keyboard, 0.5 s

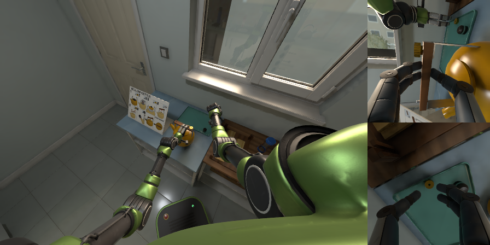R 264 857 651, 0 100 0, -78 0 -63, 31, tips 0 -24 145, 12 23 146, -12 24 146. L 15 755 525, 51 14 85, -7 99 -12, 11, tips 0 9 141, 12 -19 145, -12 -19 146. Base. Head -18 52. Camera 926, 0 79 61, 100 0 0

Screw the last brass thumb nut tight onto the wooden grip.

R> a3 f31 s2 x11 thumb 0 4 0 index 0 -4 0 middle 0 -3 0 L> x11
